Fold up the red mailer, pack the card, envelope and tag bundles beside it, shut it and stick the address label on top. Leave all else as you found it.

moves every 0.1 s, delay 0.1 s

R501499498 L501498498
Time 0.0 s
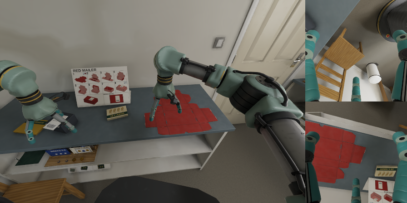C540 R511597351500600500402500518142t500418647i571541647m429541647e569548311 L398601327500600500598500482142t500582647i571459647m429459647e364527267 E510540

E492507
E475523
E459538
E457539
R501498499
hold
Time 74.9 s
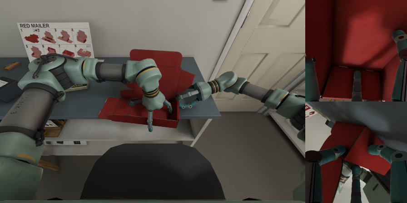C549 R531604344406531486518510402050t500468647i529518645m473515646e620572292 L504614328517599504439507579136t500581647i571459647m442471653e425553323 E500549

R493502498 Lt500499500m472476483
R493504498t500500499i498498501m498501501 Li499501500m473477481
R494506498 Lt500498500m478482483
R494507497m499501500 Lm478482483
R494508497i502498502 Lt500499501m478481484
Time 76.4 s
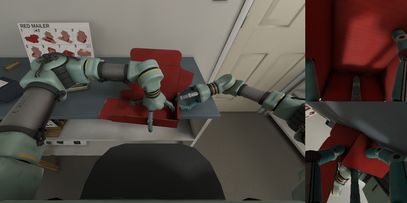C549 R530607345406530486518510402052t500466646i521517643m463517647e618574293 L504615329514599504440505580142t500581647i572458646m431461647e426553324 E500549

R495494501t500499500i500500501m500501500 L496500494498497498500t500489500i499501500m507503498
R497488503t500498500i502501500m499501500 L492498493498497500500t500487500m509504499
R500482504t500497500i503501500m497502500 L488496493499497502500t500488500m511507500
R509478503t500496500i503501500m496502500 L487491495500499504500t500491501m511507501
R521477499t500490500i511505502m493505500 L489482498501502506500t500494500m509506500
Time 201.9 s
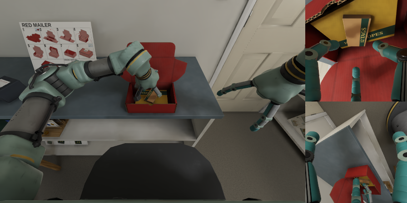C549 R576575311500597526413513452142t500418647i571541647m429541647e635524259 L499592353520588543403523499073t500544646i539477647m462478647e419559322 E500549

L491477490496513509500
L491485491498517510500
L491491492500520511500
L491493492501522511500
L491495492501523511500
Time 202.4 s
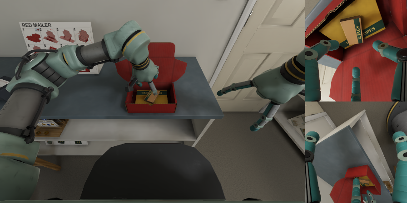C549 R576575311500597526413513452142t500418647i571541647m429541647e635524259 L496586350517592536402510519073t500544646i539477647m462478647e418550322 E500549

L491495492502523511500
L491495492502523511500
L491495492502523511500
L490495492502523512500
L490496492502523511500
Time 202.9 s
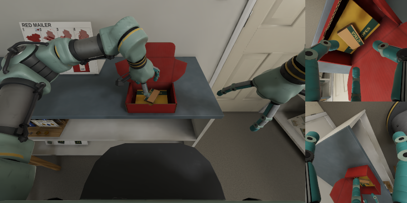C549 R576575311500597526413513452142t500418647i571541647m429541647e635524259 L492585347514593534413495549073t500544646i539477647m462478647e416544321 E500549

L490497490502523511500
L490498489501523511500
L490499487501523511500
L490500485502523512500
L490501483502523511500
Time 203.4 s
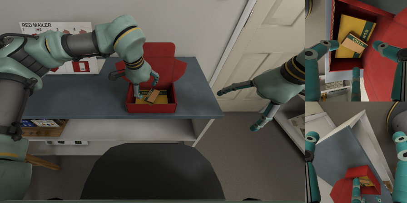C549 R576575311500597526413513452142t500418647i571541647m429541647e635524259 L489585343510594532431483571073t500544646i539477647m462478647e414540320 E500549

L490502482502523511500
L489503482501522511500
L489503482501523511500
L489503482502523511500
L490503482502523511500
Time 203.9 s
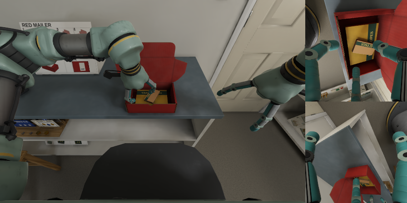C549 R576575311500597526413513452142t500418647i571541647m429541647e635524259 L485586337506595532459473587073t500544646i539477647m462478647e412535318 E500549

L490503482502523512500
L490503482502523512500
L489503482502523512500
L491502484501519509500
L493501489
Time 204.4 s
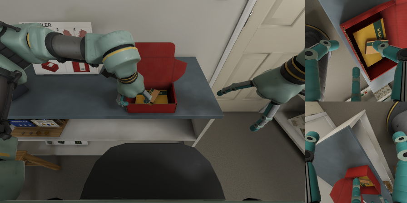C549 R576575311500597526413513452142t500418647i571541647m429541647e635524259 L481587330501594534492466594073t500544646i539477647m462478647e411531317 E500549

L496500494500506503500
hold
hold
L500499499500500500500
hold
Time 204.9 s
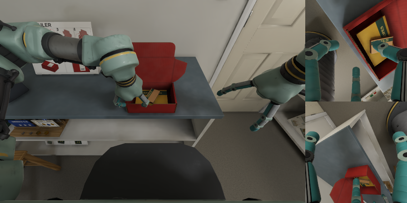C549 R576575311500597526413513452142t500418647i571541647m429541647e635524259 L480588329500594534501466594073t500544646i539477647m462478647e410529316 E500549

R497498503500496500500t500509500i493496500m507496500 L500508501t500498500i497502499m503502499
R495497510500489499500t500512500i490494500m510494500 L501523504t500494499i492505498m508505498
R492496518500481498500t500511499i492495499m509494499 L503537508t500498500i497502500m503501500
R490496523500477498500t500508499i492495499m508495499 L505544510t500501501i501499501m498499501
R489495525500475498500t500506500i492495500m509495500 L505544510t500502501
R489495525500475498500t500505500i491495500m510494500 L505541508t500501500i502499500
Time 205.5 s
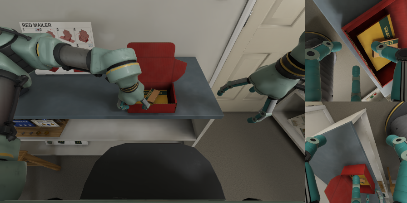C549 R574574317497597525423514437118t500433646i558534647m442533647e633522263 L482599331500594534501466594067t500542647i536479647m464479647e412538319 E500549

R489495524500474498500t500505500i491494500m510494500 L504535505
R489495524500474498500t500507500i491495500m510494500 L502529502
R489495524500474498500t500508500i491495500m510494500 L500523500
R489495524500475498500t500508500i490495500m510494500e486490519 L499519499
R489495524500475498500t500508500i490494500m510494500 L499515499
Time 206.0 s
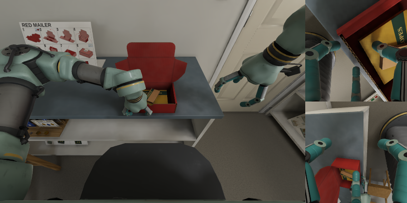C549 R570573326491597523450515415089t500443647i545526647m457525647e629520270 L483612333500594534501466594069t500543646i537479647m463479647e414546320 E500549

R489495525500475498500t500508500i490494500m510494500
R489496526500474498500t500508500i490494500m510495500
R489496527500474497500t500511500i495497500m505497500
R489496527500474497500t500512500i495497500m504498500 Lt500497501
R489496526500475498500t500512500i496498500
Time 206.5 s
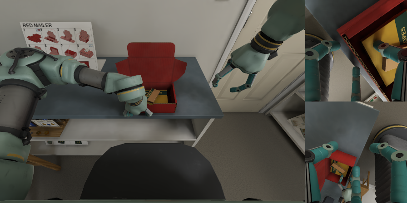C549 R566571337487597518482516403061t500457647i532519647m470517647e623516278 L483613334501593537501463593071t500545646i537479647m463479647e414547321 E500549

R489496526500475498500t500505499i490494497m509495498 Lt500496502
R489496525500475498500t500502500i498499500m501500500
R489495526500474498500t500502500
R488495526500474498500i503502501
R488495526500474498500m498501500 Lt500496501
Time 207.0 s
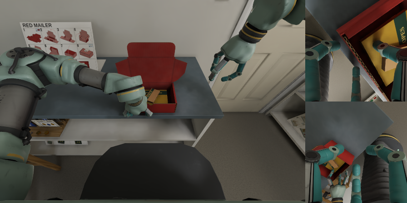C549 R562570347484598513517516403049t500466646i527516647m473516647e616515287 L483612334501593538501462593070t500544647i537479647m463479647e414547321 E500549

R488496525500475498500
R489496525500475498500 Lt500496501
R489496526500475498500
R489496526500474498500 Lt500495501
R489496526500474498500
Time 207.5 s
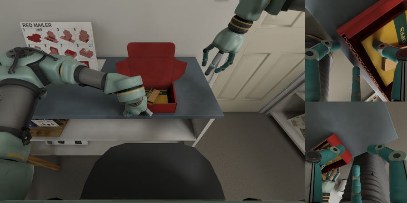C549 R558569357483598507549514414050t500467646i528517647m472517646e607513296 L483612334501592538501462592070t500544647i537479647m463479647e414546321 E500549

R489496526500474497500
R489496525500475497500
R483497525500477498500
R473500524500481498500
R461503521500487499500 Lt500495500
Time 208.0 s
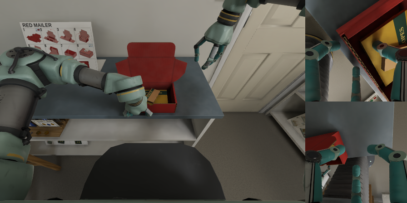C549 R554567366485599501575512435050t500467646i528517647m472517646e594513305 L483612334501592538501462592070t500544647i537479647m463479647e414546321 E500549

R450504516
R445504510
R443502505
R449501502500502500500
R458500500500506500500
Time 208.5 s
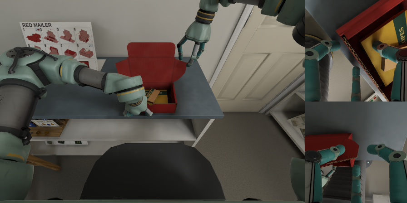C549 R535569372486599500580511441050t500467646i528517647m472517646e579514312 L483612334501592538501462592070t500543647i537479647m463479647e415546321 E500549

R471499499499511500500
R485499498498517500500
R495499498497522500500
R500499498497524500500e498497499
R502499498497521500500
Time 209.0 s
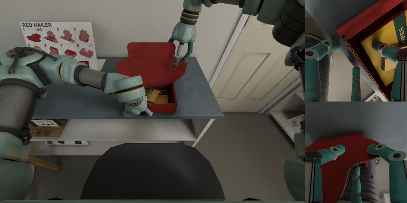C549 R526569371486599500568510427050t500467646i528517647m472517646e574514313 L483612334501592538501462592070t500543647i537479647m463479647e415546321 E500549

R501499499498514500500
hold
Lt500495500
hold
hold
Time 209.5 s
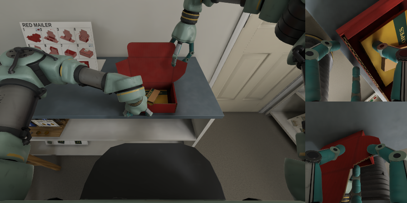C549 R526569371486599500556508417050t500467646i529517647m472517646e574513313 L483612334501592538501462592070t500543647i537479647m463479647e415546321 E500549

hold
hold
Lt500494501
R500500500
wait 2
R500501491507501500500
R500502481515503500500
R500502472522504501500
R500502469524504501500
R500504469525504502500
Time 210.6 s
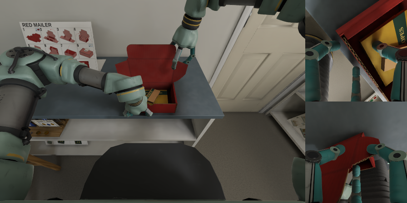C549 R527570366487597519553523418050t500467646i529515647m472517646e586510307 L483612334501592538501462592070t500543647i537479647m463479647e414546321 E500549

R499506469524504502500 Lt500494500
R499509469524504502500
R499511469524503502500i499503500
R499513470524503502500
R499515472524503503500i498504500 Lt500494500
